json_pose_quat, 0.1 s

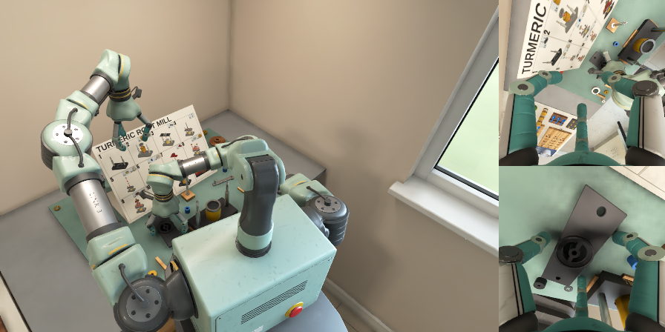R 472 53 33, 0 0 -100, 14 -99 0, 102, tips 0 -59 146, 51 29 147, -51 30 147. L 602 100 341, 0 0 -100, -25 -97 0, 68, tips 0 42 146, 36 -21 147, -36 -21 146. Base. Camera -275 223 986, 62 -41 -67, -50 -86 6
{"right": {"position": [0.472, 0.053, 0.033], "rotation": [0.000, -0.998, -0.070, 0.001], "gripper": 0.102, "thumb": [0.000, -0.059, 0.146], "index": [0.051, 0.029, 0.147], "middle": [-0.051, 0.030, 0.147]}, "left": {"position": [0.602, 0.100, 0.341], "rotation": [0.002, 0.992, -0.127, 0.000], "gripper": 0.068, "thumb": [0.000, 0.042, 0.146], "index": [0.036, -0.021, 0.147], "middle": [-0.036, -0.021, 0.146]}, "base": [0.000, 0.000, 0.000]}

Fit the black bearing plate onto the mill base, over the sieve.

{"right": {"position": [0.472, 0.052, 0.033], "gripper": 0.095, "thumb": [0.000, -0.051, 0.146], "index": [0.047, 0.027, 0.147], "middle": [-0.047, 0.028, 0.147]}, "left": {"position": [0.603, 0.100, 0.341], "rotation": [0.001, 0.992, -0.127, 0.000], "index": [0.037, -0.021, 0.147], "middle": [-0.037, -0.021, 0.146]}}
